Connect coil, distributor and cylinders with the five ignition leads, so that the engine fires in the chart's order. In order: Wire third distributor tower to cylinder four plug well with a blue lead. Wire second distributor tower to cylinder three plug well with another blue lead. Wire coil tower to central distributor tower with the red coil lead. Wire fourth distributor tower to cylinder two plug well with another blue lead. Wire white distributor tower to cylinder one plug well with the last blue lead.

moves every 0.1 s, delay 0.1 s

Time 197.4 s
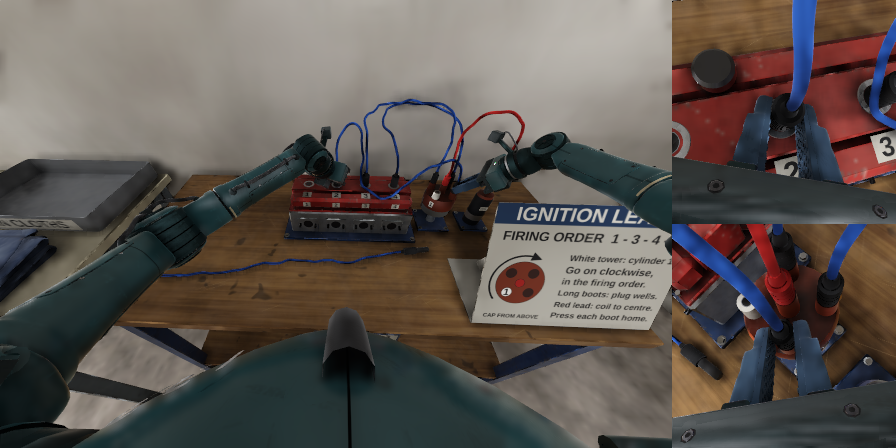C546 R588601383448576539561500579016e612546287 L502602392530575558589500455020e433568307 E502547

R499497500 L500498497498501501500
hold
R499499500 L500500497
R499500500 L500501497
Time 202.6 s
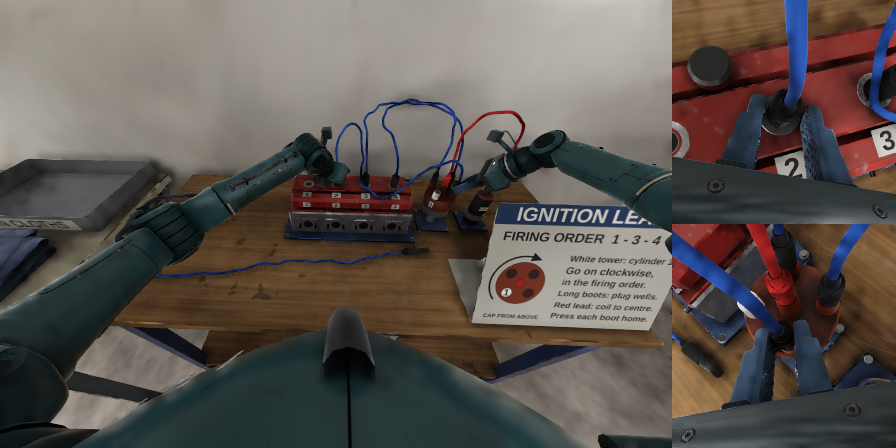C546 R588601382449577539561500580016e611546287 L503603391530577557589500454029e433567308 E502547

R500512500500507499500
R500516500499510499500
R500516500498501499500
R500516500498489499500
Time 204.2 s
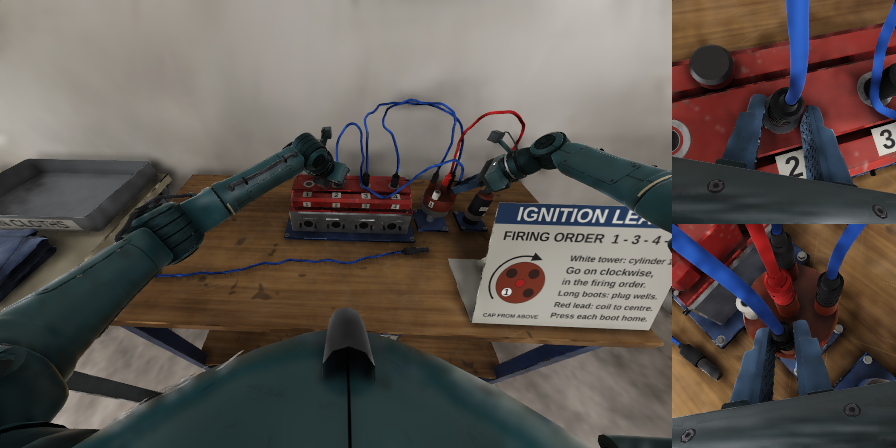C546 R588601383449576540561500579016e612546287 L502602391530577557589500454029e432567308 E502547

R499497499
hold
R499498499
R499499499
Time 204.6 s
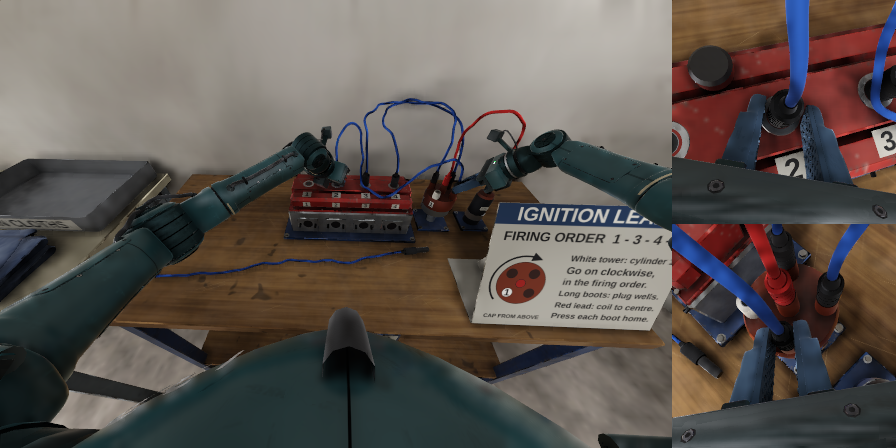C546 R588601382450577539561500579016e612546287 L502602391530577557589500454029e432567307 E502547

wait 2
R500499499499500500510
R500499499499500500509
R500500500
R500501500
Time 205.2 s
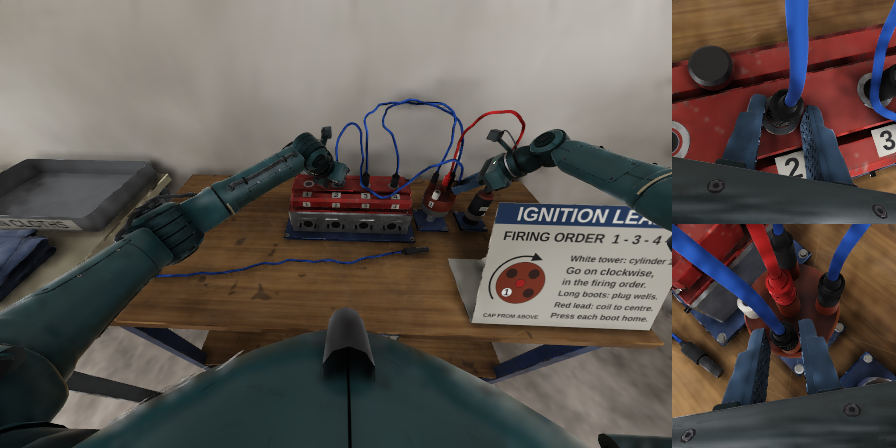C546 R588601382450577539561500579025e612546288 L502602391530577557589500454029e432567308 E502547

R501499499 L499499499
R503495497 L498495497
R507489495 L496490493
R511483492 L493484488
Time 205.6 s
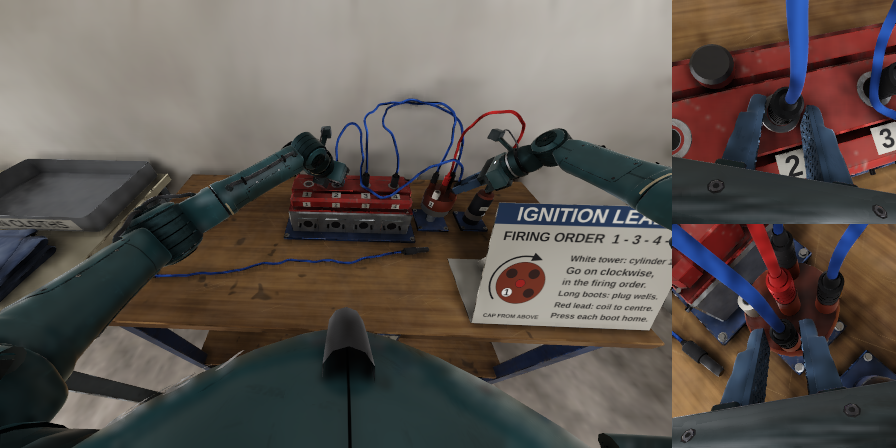C546 R589600381449577538561500579025e613545286 L502601390530577557589500454029e430567307 E502547

R514476490e512487487 L490479482
R515468489e512482488 L488477477
R515460488e513482487 L485476470
R514453489e509480487 L482476465
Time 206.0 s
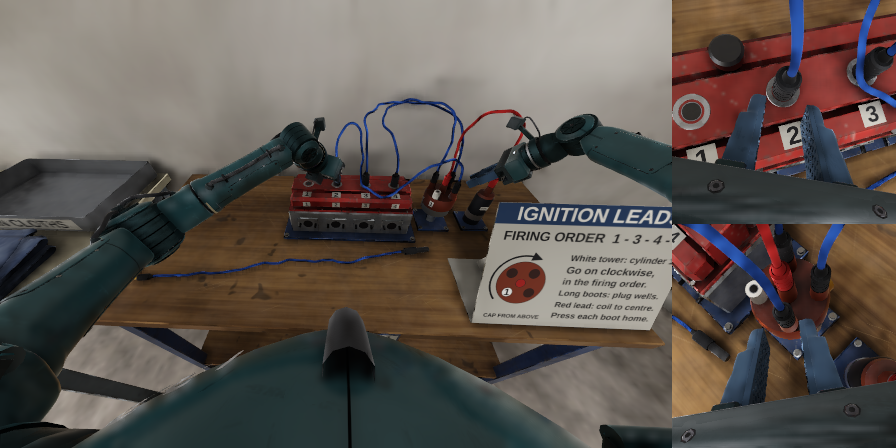C546 R595588377450577539561500579025e618538281 L497592382530576557589500454029e421566305 E502547

R510453489 L476480462
R505456489 L470484463
R499466490503500498530 L467490469501500504526
R496479494509500494500 L468497478504501510500
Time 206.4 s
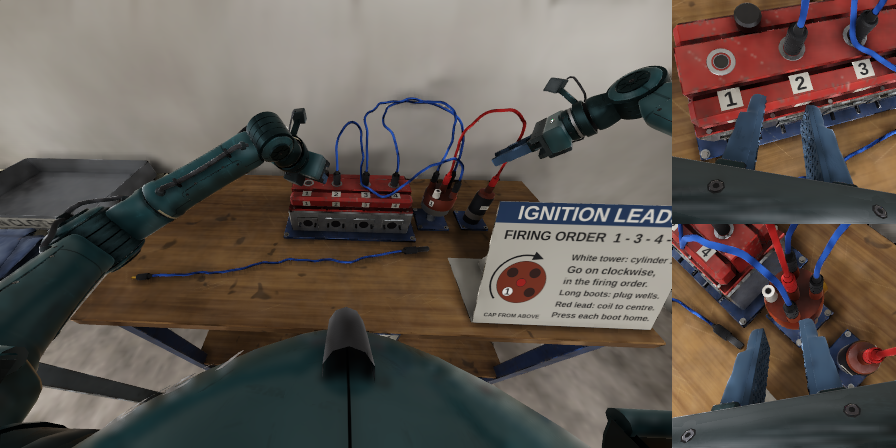C546 R599568372450577539561500579026e622531275 L486583366529576558589501454029e406564299 E502547

R495489497513500490500 L470503486506503515500e478491488
R493493498513500488500 L469506489507503517500
R491495498512500487500 L466507490506503517500
R489497498511500485500 L463510491504502518500
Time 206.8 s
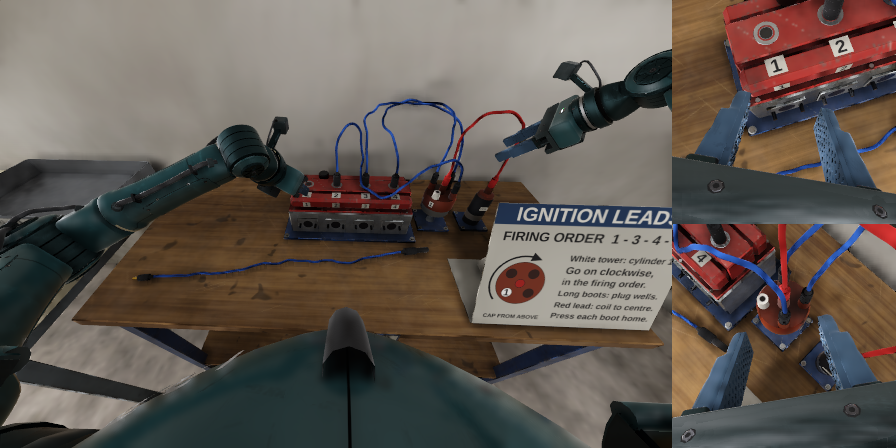C546 R596564371462576553559477577055e626530267 L473585360515575564584524452055e397563294 E502547

R488497497510500484500 L463510492503502518500
R486498497509500484500 L463511491502502518500
R486499496508500484500 L463511491501502519500
R486498496506500483500 L463511491500502519500
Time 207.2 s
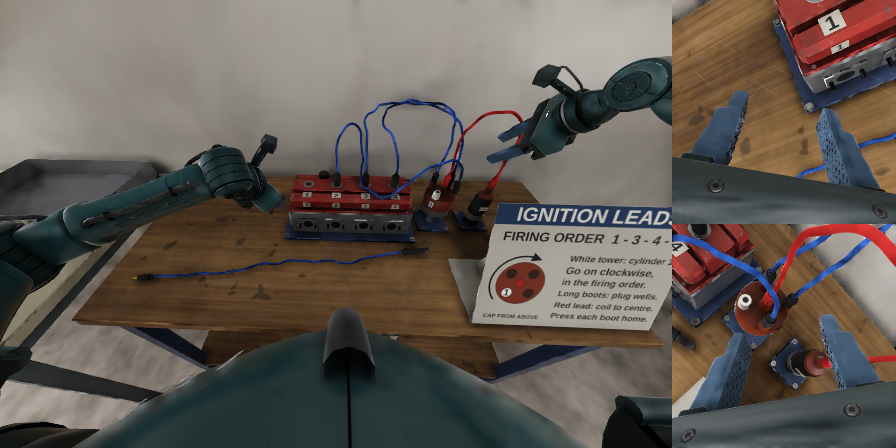C546 R591563370477575562552455572055e627528265 L459588357500574567575545451055e391561290 E502547

R486498496504500483500 L464511492498502518500
R485498495503501482500 L464512491497501518500
R485498495502501482500e491488512 L465511491496501517500e489492490
R486497495501501482500 L467511491495501516500
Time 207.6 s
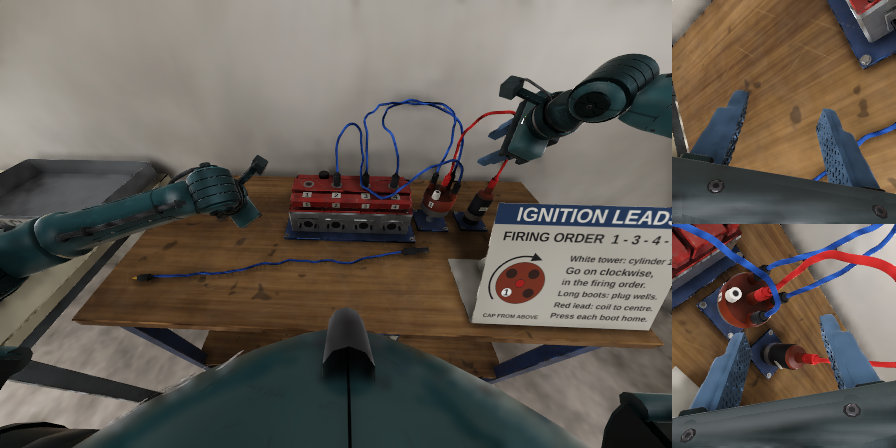C546 R584562367499573568537437568055e625524268 L442594353479572566556564448055e384558283 E502547

R486497495499501481500 L469510492495501515500
R486497495498501482500 L470510492494501515500
R486496495497502482500 L470510492493501515500
R486497494495502482500 L470510491492501514500
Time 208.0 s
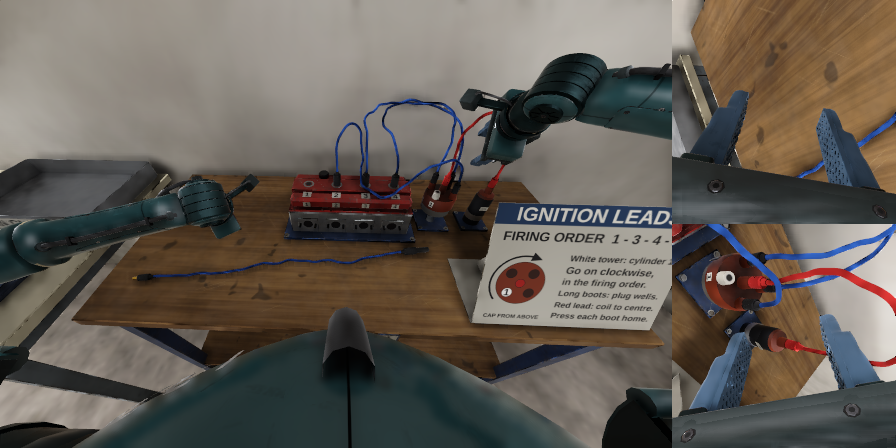C546 R578561365520571567520430568055e619519276 L428598349464571561540571441055e381556280 E502547

R485497493494502482500 L470510491492500513500
R485497493493502483500e474483522 L471510491491500513500
R486498493491502484500e472483521 L472510491490501513500
R487500493490502485500 L472509492490501512500
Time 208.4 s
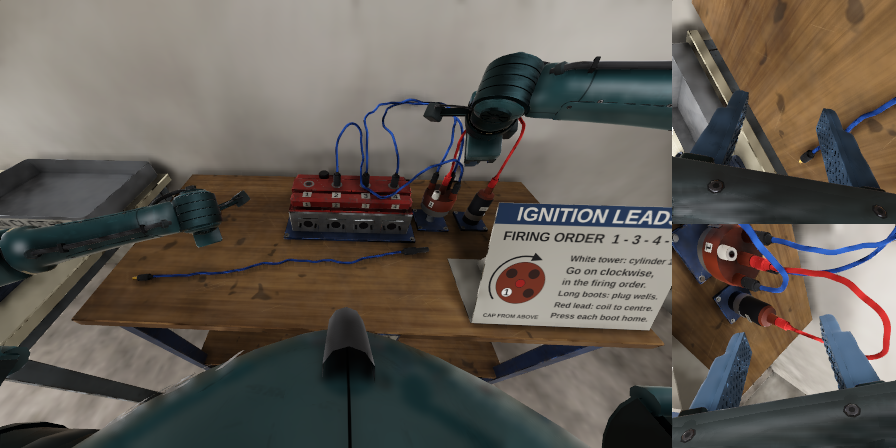C546 R572560362540569560504434575055e608512286 L416603346451570553525569432055e379555277 E502547

R487504493489502485500 L473509492489500511500
R488507493488502486500 L474509492488500510500
R489509494487502487500 L475509492488500510500
R490511494486502488500 L476509491488500510500
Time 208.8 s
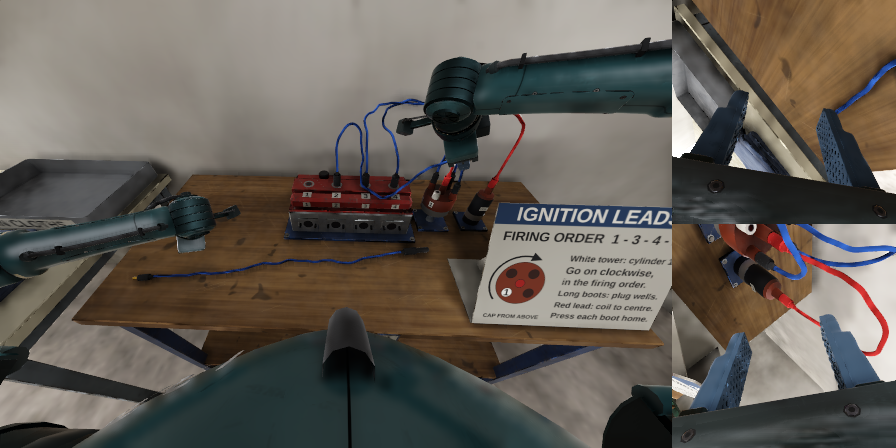C546 R567562359556568547493447585055e595510294 L404607342440569542514560421055e378554275 E502547

R489520493486502490500 L473511490486500508500
R487532493487502492500 L467513489484500507500
R487542493488502494500e473518518 L465515488483500506500
R489548494488502495500 L467515489484500505500
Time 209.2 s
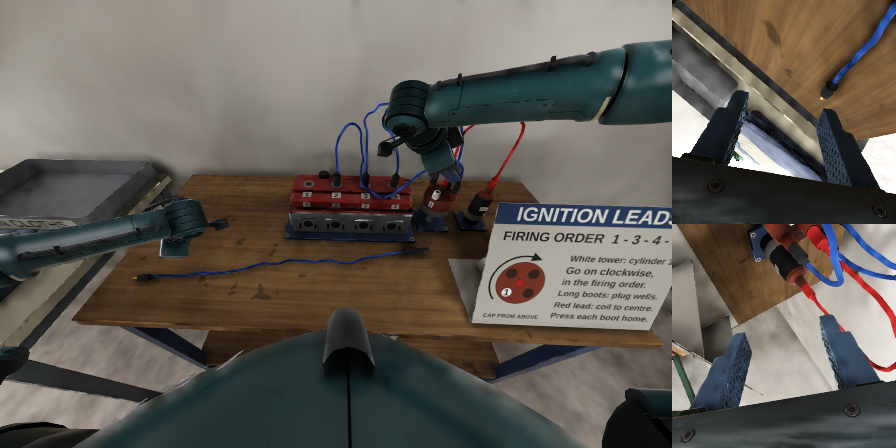C546 R562572356567567531490467594055e584515302 L391612338432568527507543410055e376553272 E502547

R492551495489502496500 L471513490486500504500e497494497
R495553496490501497500 L474511491487500503500e498496498
R496553497491501497500 L476509492487500503500
R496553497491501497500 L477511491487500504500
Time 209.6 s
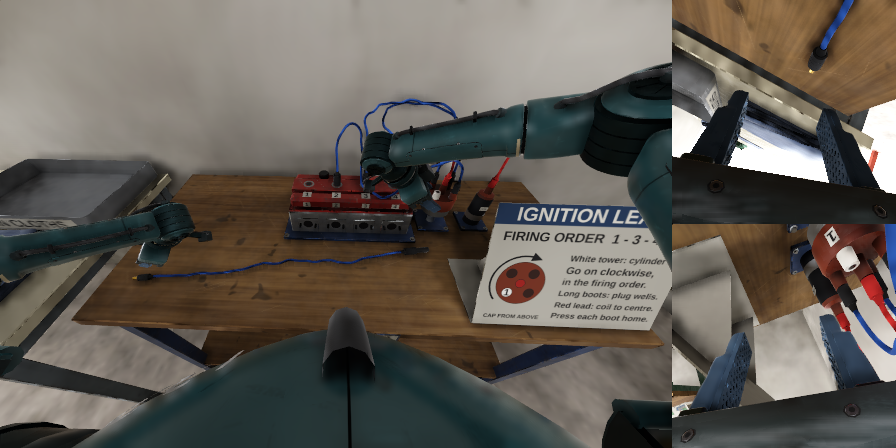C546 R559594354572567518491483598055e575528307 L379617334428568513505523403055e375552271 E502547

R496552497491501497500 L477510492488500504500
R496550497492501497500 L478510492488500504500
R496542497493501497500e477529502 L481508493490500503500
R497529498495500498500 L487506496493500502500
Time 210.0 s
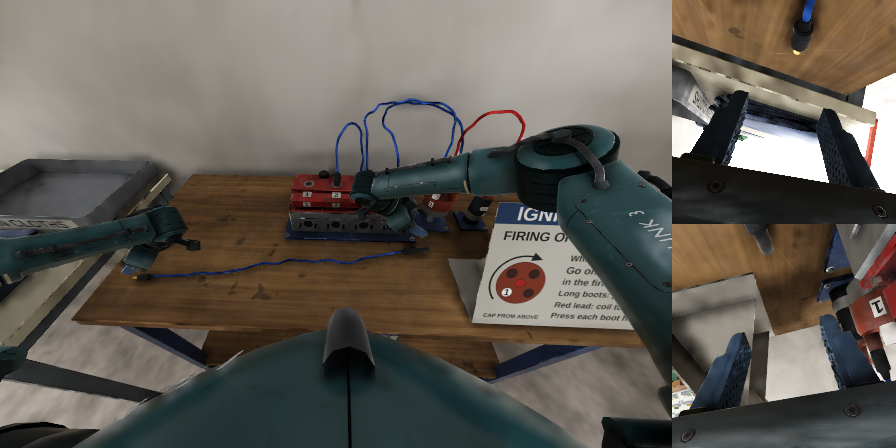C546 R557616353576565508492496600055e565543309 L369622330424565501504505400055e376553272 E502547

R498515499497500499500 L493503498496500501500
R500506500 L498501499
hold
hold
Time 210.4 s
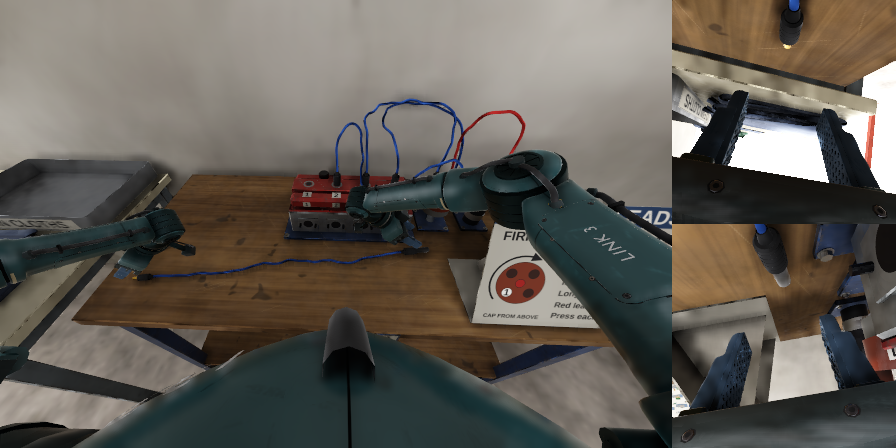C546 R557622353577564505493500600055e563547309 L367623330424564497504500400055e376554272 E502547

hold
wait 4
R501504501500499500481 L499504500500499500477
R502509501 L498509501500498500500
R503518501500498500500 L497517503500497500500
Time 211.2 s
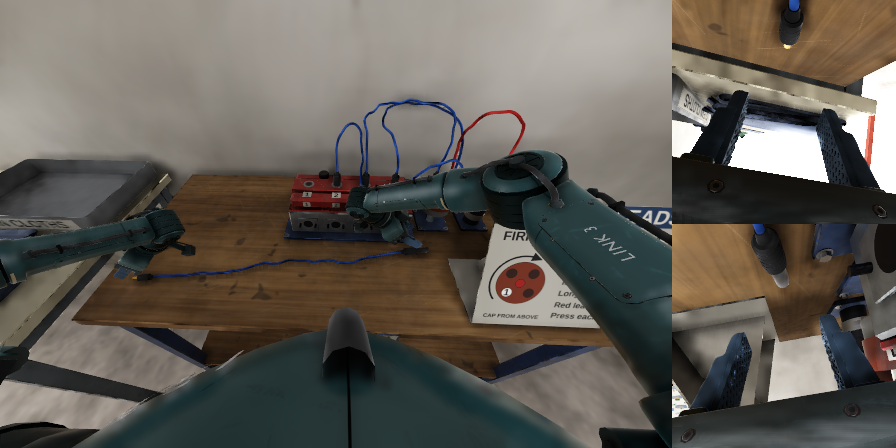C546 R557623353577564506492500600047e563548309 L366624330424564497505500400050e376554273 E502547

R504525500500497500500 L497522504500495500500
R504526500 L497524503499495500500
R503524501501498500500 L498522503500496500500
R502520501 L498519502
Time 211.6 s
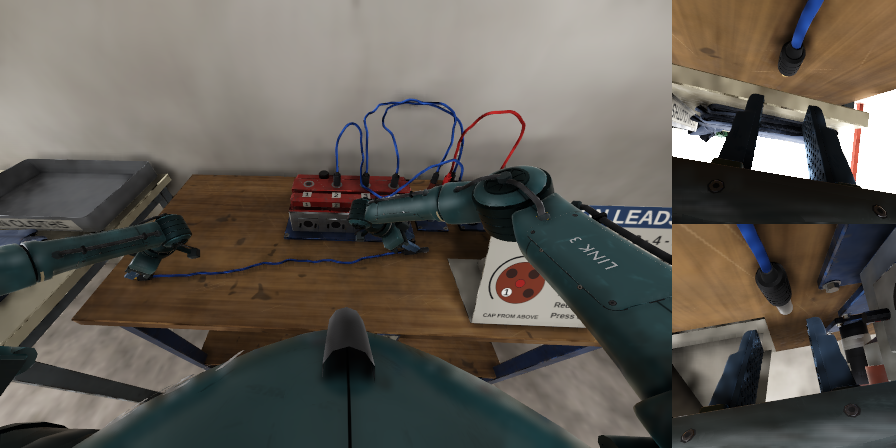C546 R559633353576564508489500599036e561555308 L365633331424564491511499401032e381560277 E502547

R500516500 L499515501
R500513500 L500513500
R500512500e499513496 L501512500
R500509500 L500509500
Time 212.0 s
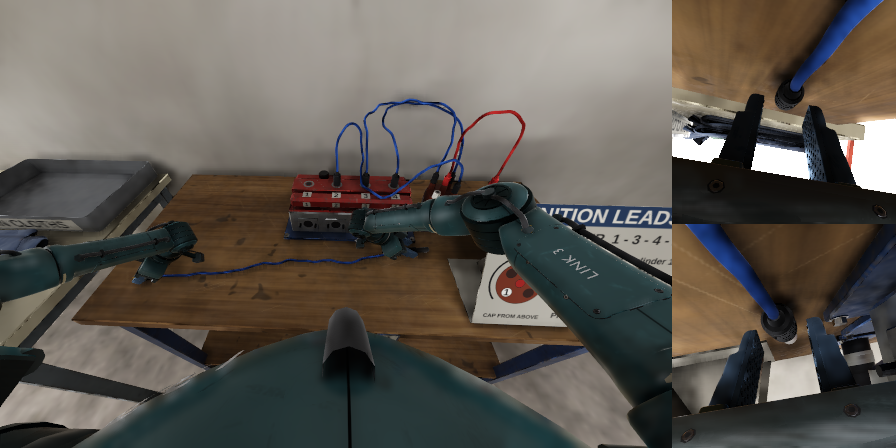C546 R559640353576564509488499599036e560560307 L365640331424564491512500401032e383563279 E502547

R500506500 L500506500
hold
R500504500500500501500
hold
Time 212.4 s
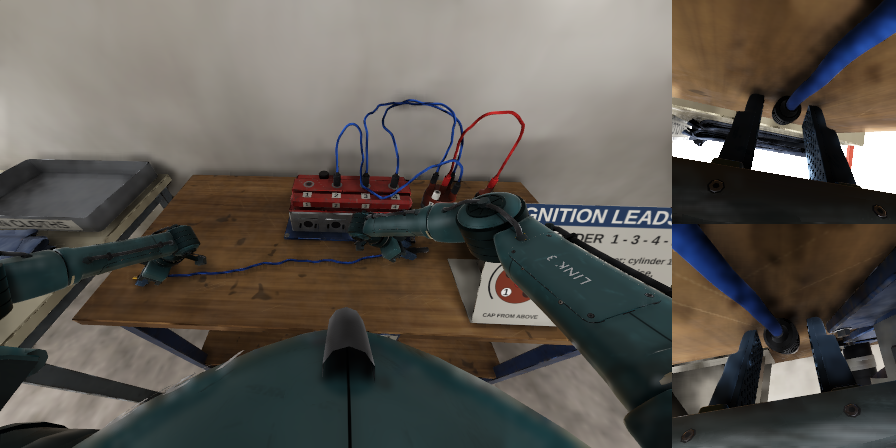C546 R559641354577564509489500599036e559561306 L365642331424564491512500401032e383564279 E502547

hold
R500502500 L502501501
R500500500500500501464 L503500501499500500468
hold
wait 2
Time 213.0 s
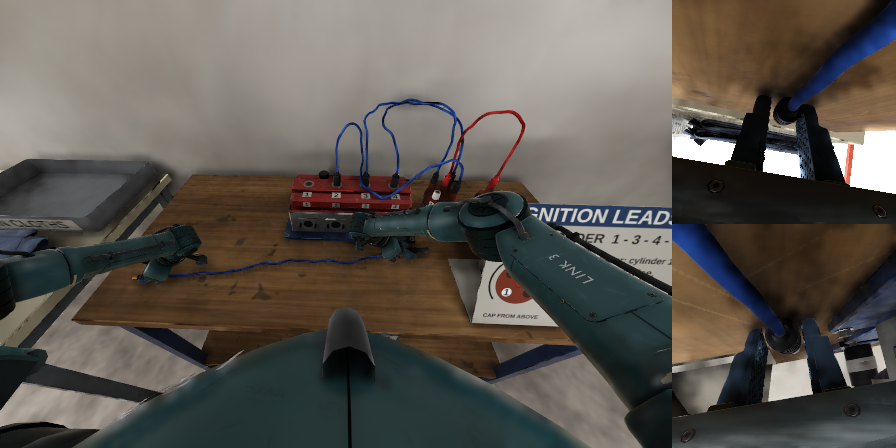C546 R559641353576564509489500599024e560561306 L365641331424564490512500401017e384564279 E502547

hold
hold
R500498500 L500499500
R500492500501500500500 L500496500501500500500
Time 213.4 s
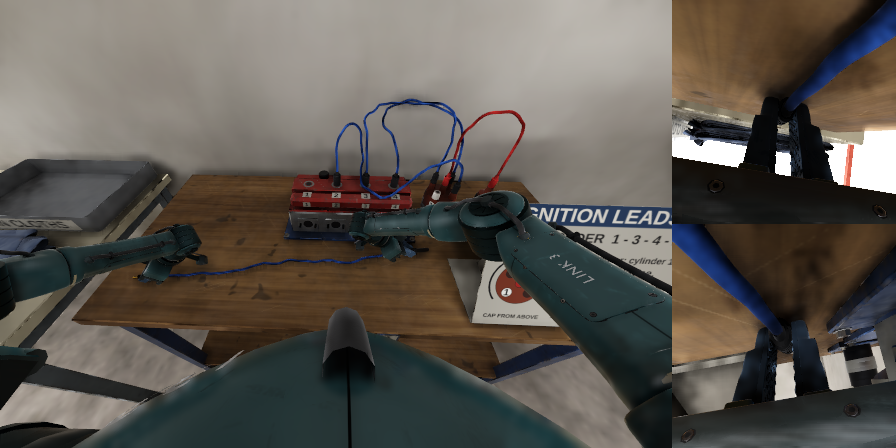C546 R559641353576564509489500599014e560561306 L366641331424564490512500401011e384564279 E502547

R499483500502500500500 L501492500502500500500
R498469500503501501500 L502485500503500500500
R498456500504502501500 L502479501505499500500
R498448501505502501500 L502476501506499499500
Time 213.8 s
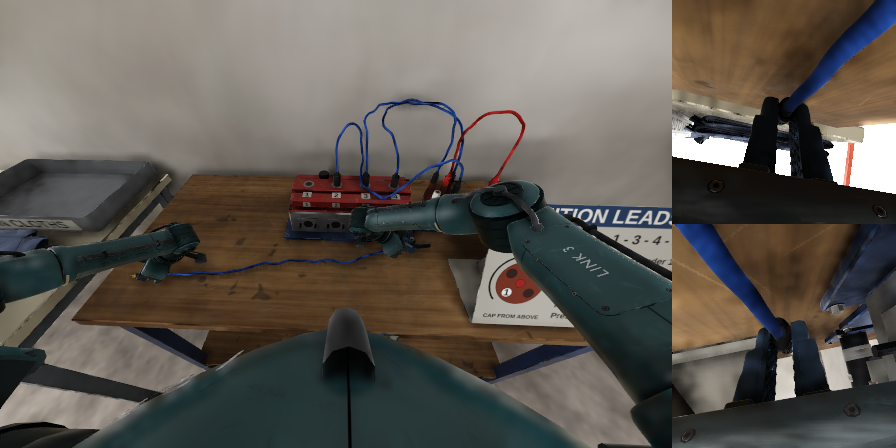C546 R558631353575565511489496599013e566552308 L366637331424564492512503401011e381561277 E502547

R498446500505502501500e516461502 L502475501505499500500
R497445500505502501500 L503475501505499500500
R497445500505502501500 L504475501506499500500
R495445500505502501500 L505476501506499500500
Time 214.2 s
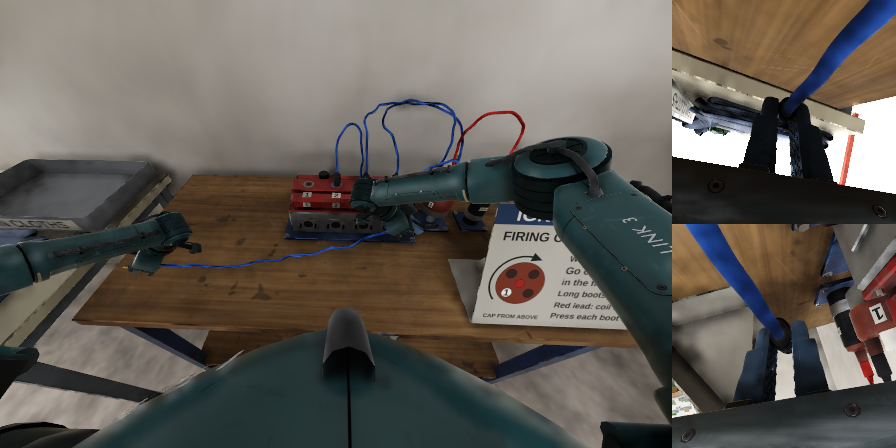C546 R557608353574565515491488599013e572537308 L367626332424565497514511402011e377556273 E502547

R494447500506502502500e505463496 L506477502506499500500
R494458501511503503500e502464495 L505482503510499499500e494489493
R495470502515504505500e504474495 L504486503515498498500
R495478502516505507500 L505488503518497497500
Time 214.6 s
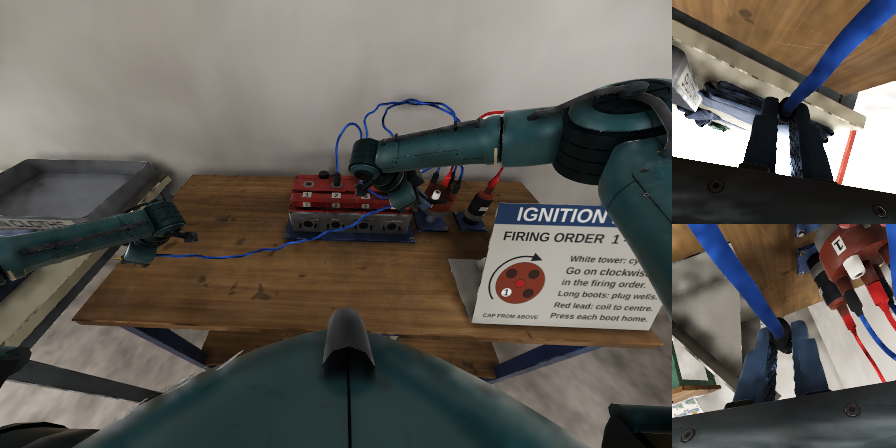C546 R555588353573566521496474597013e575523306 L369617333425566504516524404011e375552270 E502547

R495478502516505508500 L506489503518497496500
R494478502516505508500 L506490503518497495500
R493478501516505508500 L506490503517497494500
R493478501516505509500 L507490503517497493500
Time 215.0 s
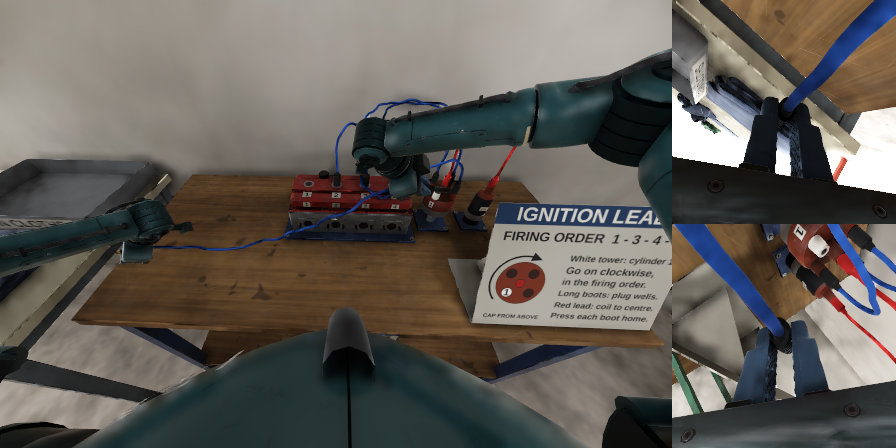C546 R552578354567567532507452588013e579518304 L372612334429567519522547415011e371549264 E502547

R493478501516506510500 L507490503516497493500
R492479501515506511500 L508490503516497492500
R492479501514506511500 L508490503516497491500
R492478501514505512500 L508490503516497490500
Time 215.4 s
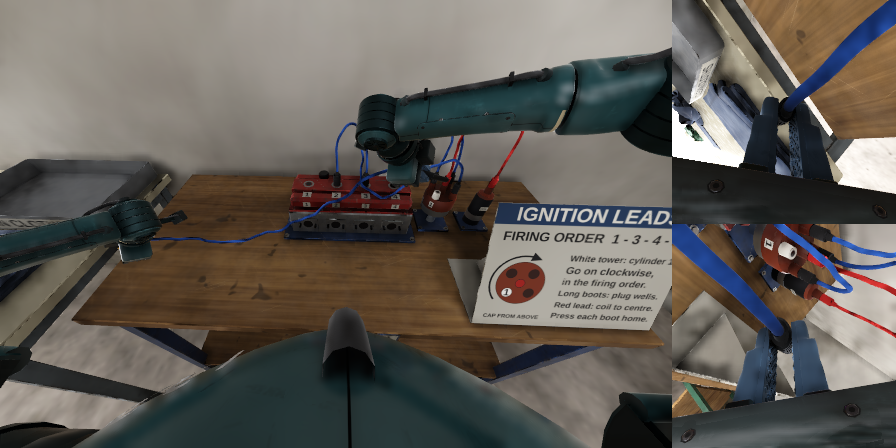C546 R549569355560569542522436573013e583514302 L375608336435569532532563430011e369547258 E502547

R492478501513505512500e508490493 L508491503514497489500
R493479501512506512500e507490493 L508491503513497489500
R493480501511506512500 L507491503512497489500
R495486500508504510500 L505493502509497492500
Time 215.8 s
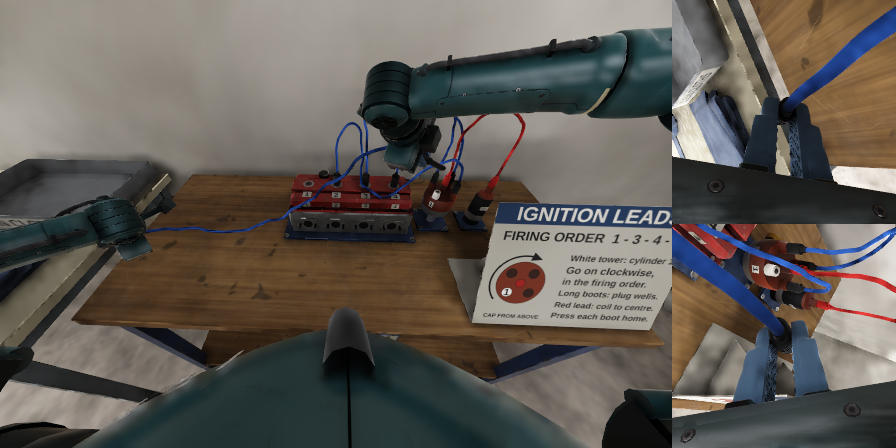C546 R546559355551570550540429558013e586510299 L379603337444571544546570445011e367544253 E502547

R496491500505502506500 L504496501506498495500
R498496500502501503500 L502498500503499497500
hold
hold
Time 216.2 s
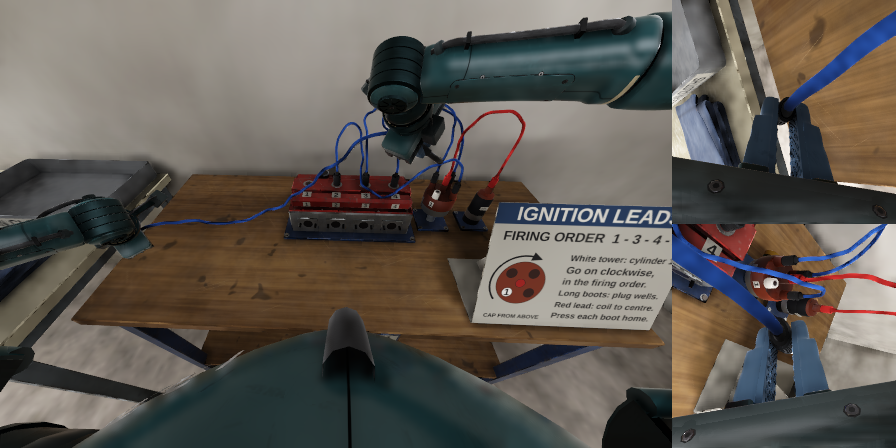C546 R544556355547570553548429552013e587510298 L380602337448571548552570452011e367543251 E502547

hold
hold
hold
R500501500
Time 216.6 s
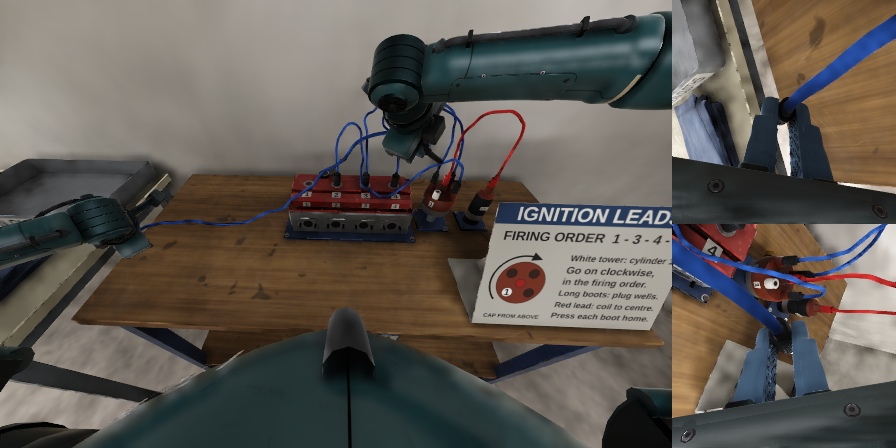C546 R544556355547570553548429552013e587510298 L380602337448571548552570452011e367543251 E502547

hold
hold
hold
hold
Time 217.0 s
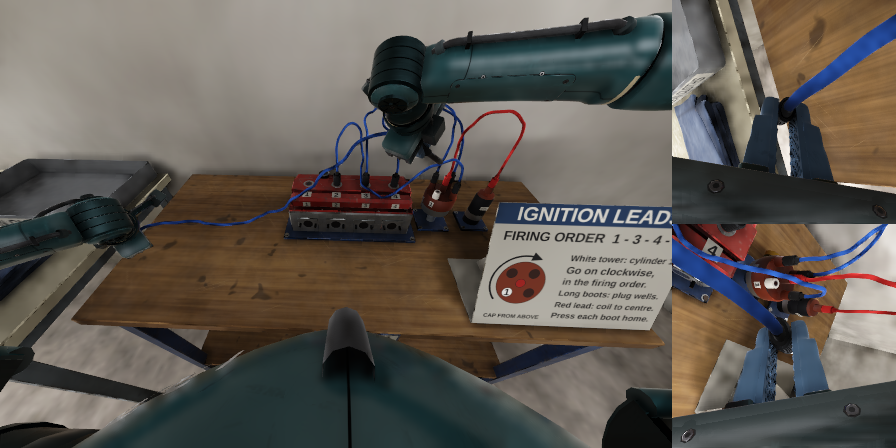C546 R544556355547570553548429552013e587510298 L380602337448571548552570452011e367543251 E502547

hold
B500499500
B500495500
L500500500 B500489499
B500483499
B499478500
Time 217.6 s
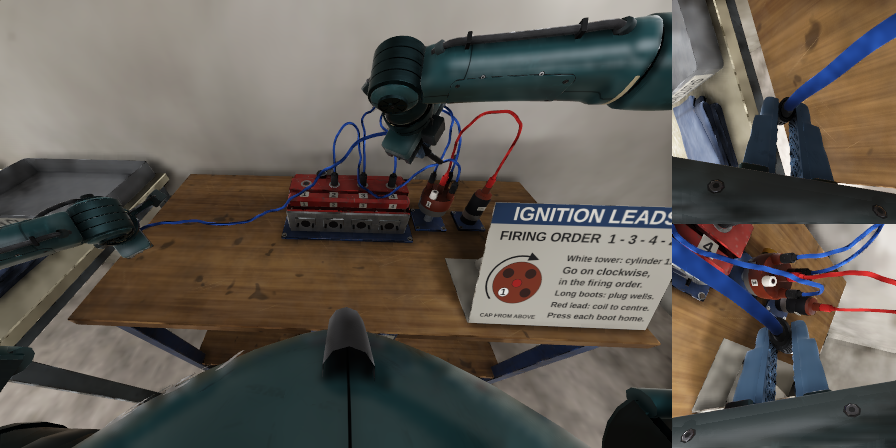C546 R544556355547570553548429552013e588510298 L380602337448571548552570452011e367543251 E502547

B499474500
B499470499
B500467499
B500465499
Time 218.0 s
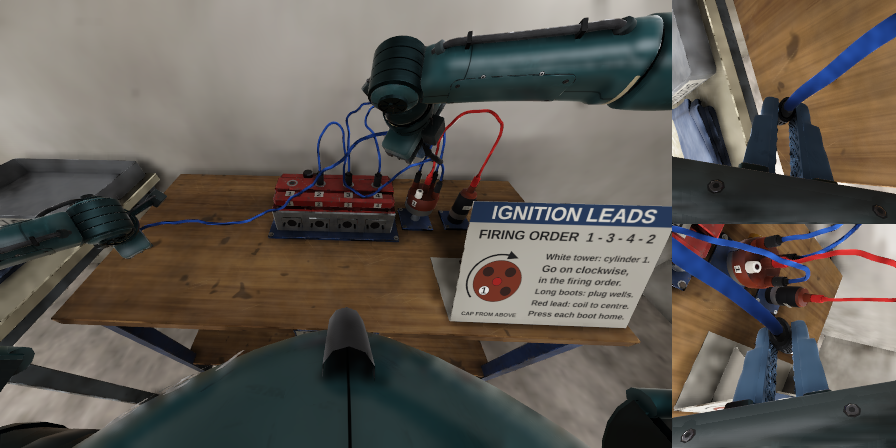C546 R544556355547570553548429552013e588510298 L380602337448571548552570452011e367543251 E502547

B500463499
B499463499
B499464500
B499466500
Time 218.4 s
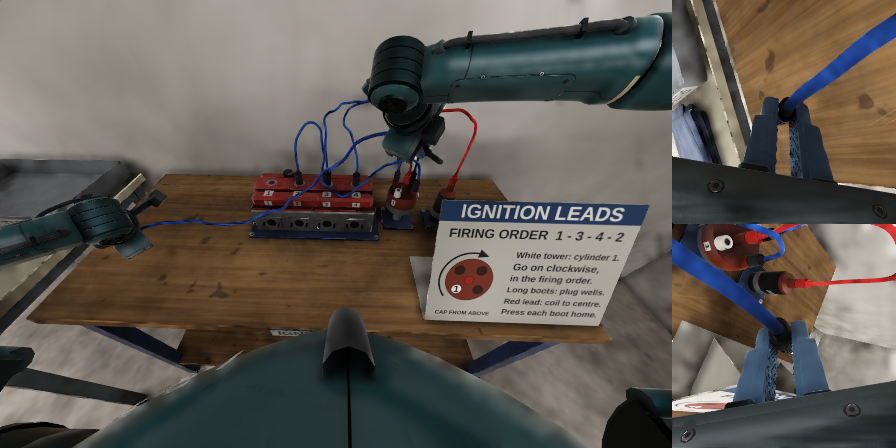C546 R544556355547570553548429552013e587510298 L380602337448571548552570452011e367543251 E502547

B499469500
B500473499
B500477499
B500481499
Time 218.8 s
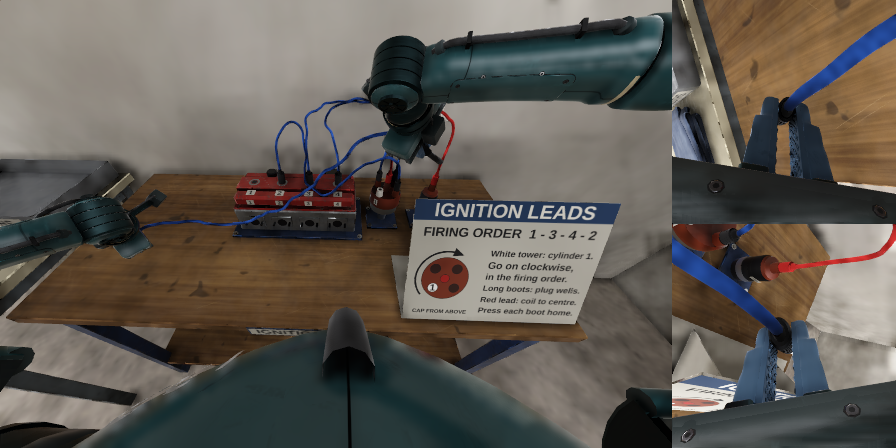C546 R544556355547570553548429552013e586510298 L380601337448571548552570452011e366543251 E502547

B499486500
B500492500
hold
hold
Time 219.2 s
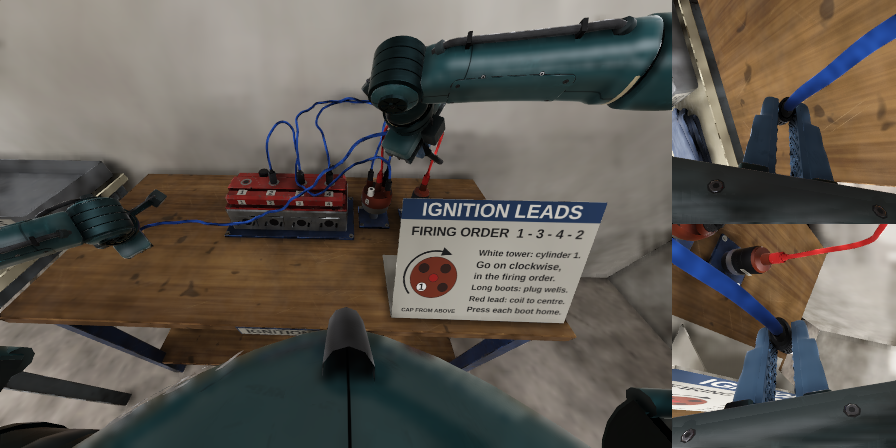C546 R544556355547570553548429552013e587510298 L380601337448571548552570452011e367543251 E502547

hold
hold
hold
hold
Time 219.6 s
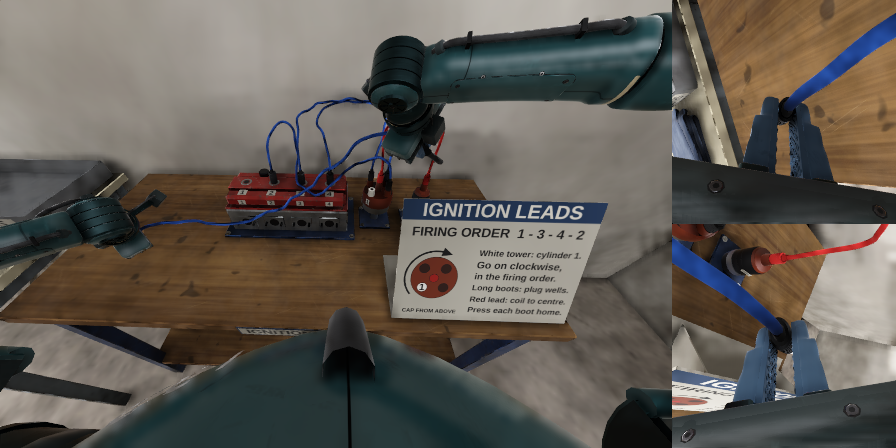C546 R544556355547570553548429552013e587510298 L380602337448571548552570452011e367543251 E502547

hold
R502498498501500502500 L507499502501500498500
R504496496501501504500 L517498504502501496500
R508493494502502507500 L532497507504501494500
R511492491503502510500 L543496510506501491500
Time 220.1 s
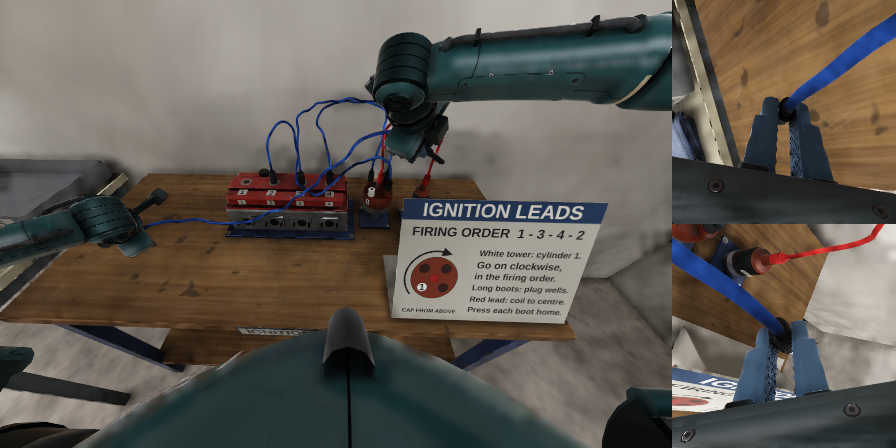C546 R545555354545572553551430551013e591510296 L385601338451572549555569453011e368544253 E502547

R514490490504503512500 L550495513506502490500
R514489489504503512500 L552494513506502489500
R513490489505503512500 L553493513507502489500
R513492489504503512500 L553493513507502489500
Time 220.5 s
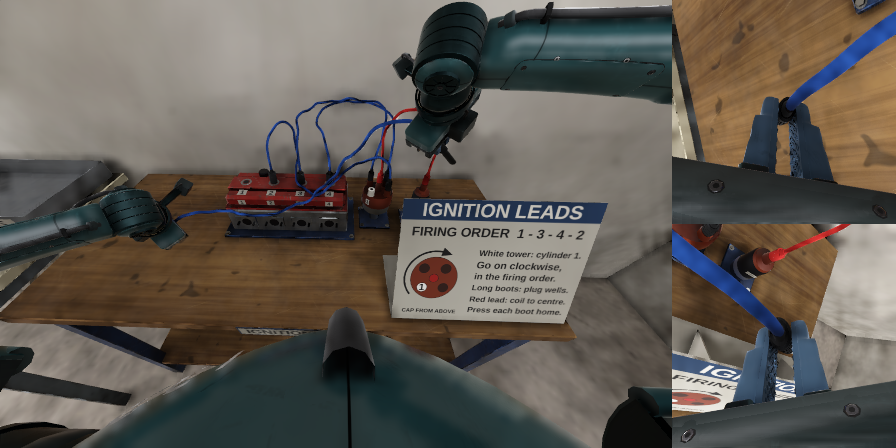C546 R551551350535575556564437544013e603511289 L406599343463574557564564458011e371549263 E502547

R514493489503503511500 L553493512506502489500e514510528
R514494490502503511500 L553492512505502489500e518508531
R514496489501504511500 L553490512503502490500
R514498489501504510500 L552490512502502490500
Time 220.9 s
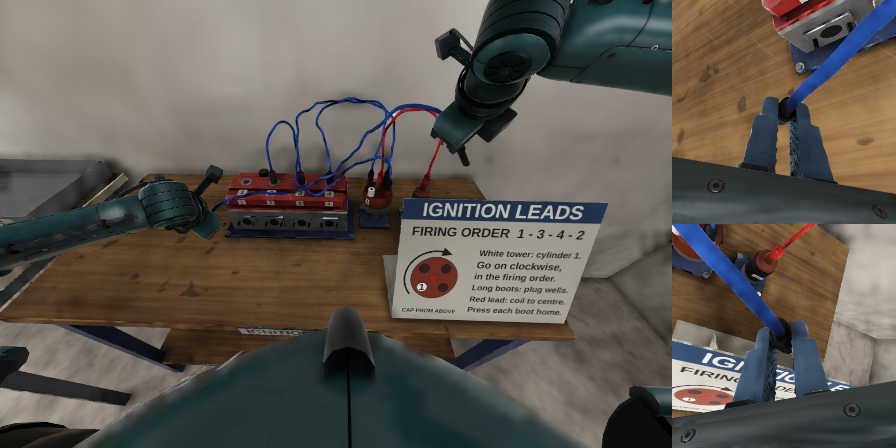C546 R557548345524577558576447538013e612514282 L429596348477574563573557461011e378553276 E502547

R514500489500503509500 L552490512502502489500
R514501488500503510500 L552490512502501489500
R514502488500503510500 L552490512501501489500
R514503489500503510500 L553491511501502490500e531504529
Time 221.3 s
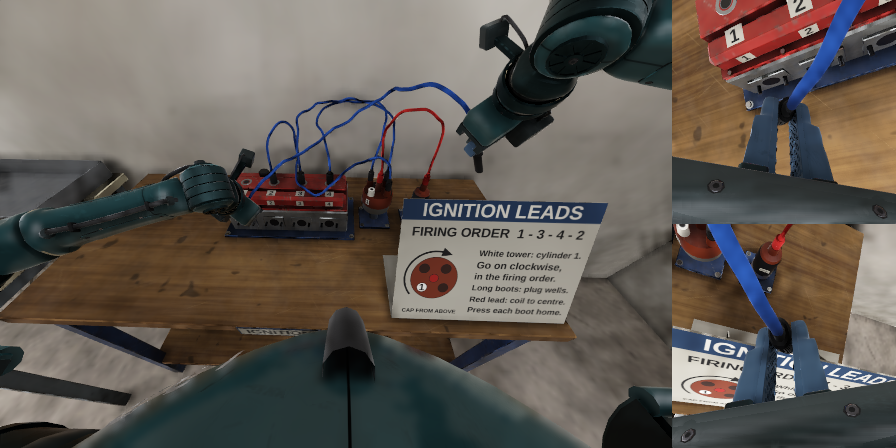C546 R563548340516580558585459534013e621518273 L451591353489575565580545461011e389558289 E502547

R514504489500503510500 L553492511502502490500
R514505488500504509500 L553492511501502490500
R514506488499504509500 L553494511499501490500
R515508488498504509500 L553495511498501490500
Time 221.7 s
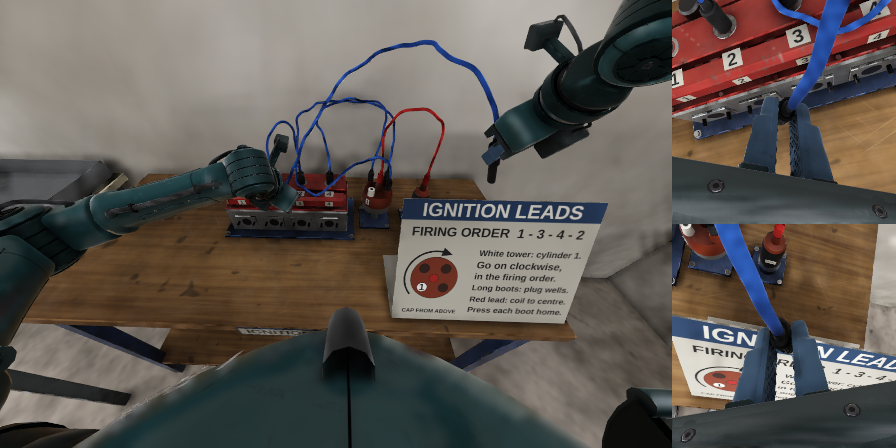C546 R569550335508582557591471529013e627523264 L473588358502575566585533459011e404560300 E502547

R515510488497504508500 L553497511498501490500
R515510488497504508500 L553498511498501490500e537503516
R514510488497504508500 L553499511498502490500e538501514
R513511489497504509500 L553500511498502489500e538502511
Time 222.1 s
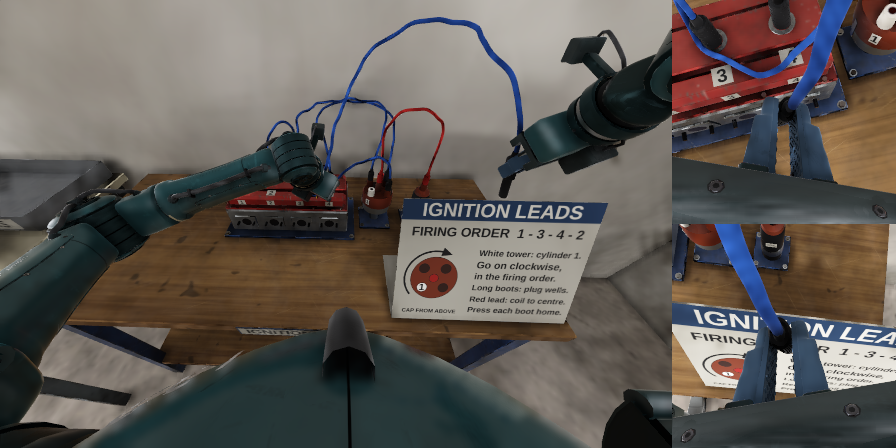C546 R575554330500585553596484525013e632528254 L496587363514577562588519457011e421561307 E502547

R512511491497505509500 L551501514497501489500
R511511492497505509500 L547503517497501490500
R509510495498503506500 L540505521498501493500
R506509499 L532507524500501496500
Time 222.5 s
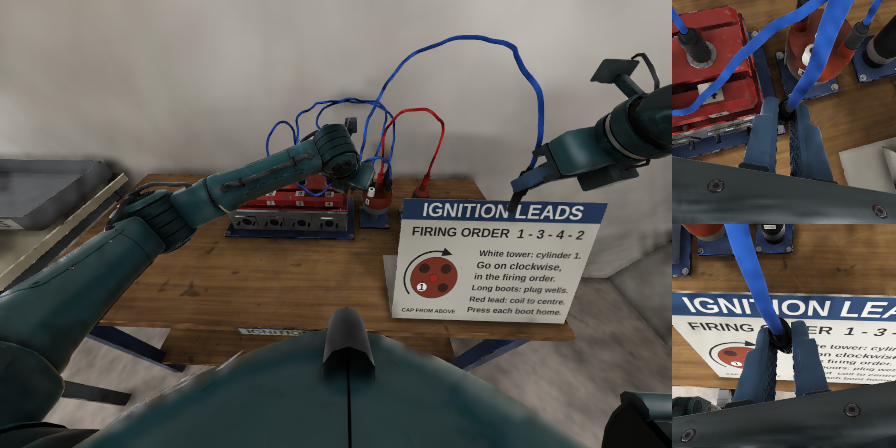C546 R580559326493586550598498519013e634532246 L517588369526577558589504455011e437562310 E502547

R503507503500501501500 L523509528
R500505506 L516510528500500498500
R499503505500500501500 L510508523
R499502503 L506505515
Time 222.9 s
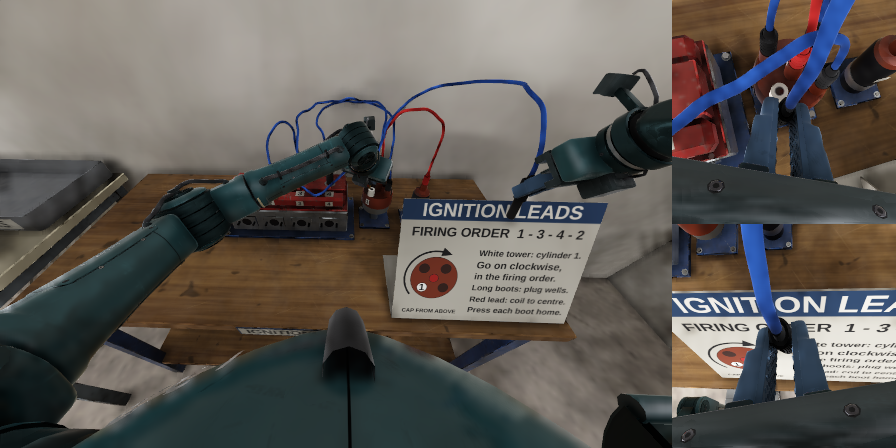C546 R581561327492586550598499518013e634533246 L527592380529577557589500455011e448561310 E502547

L502502507
R499500500500500500500
hold
R500500500
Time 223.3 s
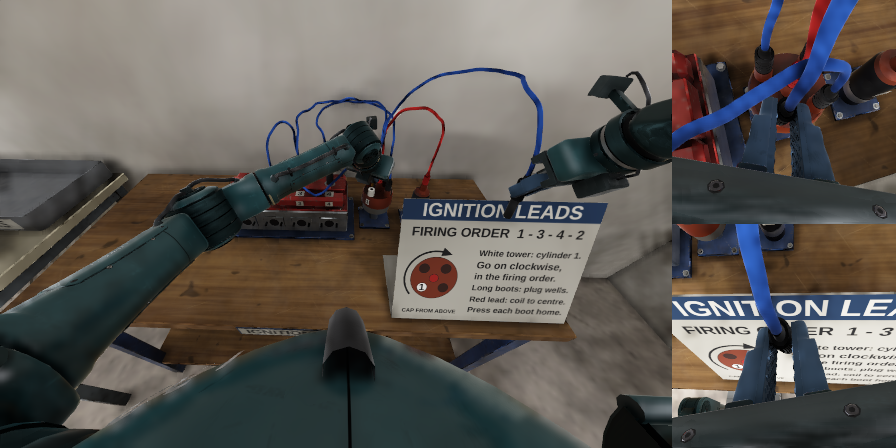C546 R581562328491586550598500518013e634533246 L528593383529576558589500455013e450561310 E502547

hold
hold
hold
hold
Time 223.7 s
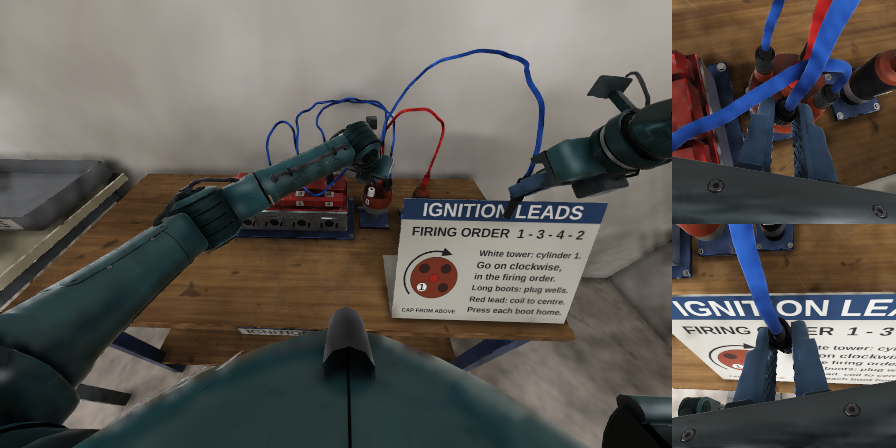C546 R581562328491586549598500518013e634533246 L528593383529576558589500455015e450561310 E502547

hold
hold
hold
hold
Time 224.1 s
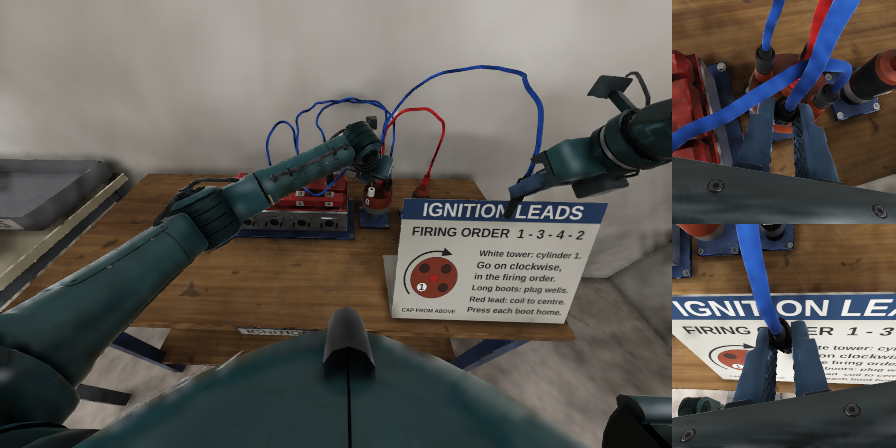C546 R581562328491586549598500518013e634533246 L528593383529576558589500455016e450561310 E502547

L501503503500500501500
L501506505501500502500
L502508504501500502500
L501510503501500502500
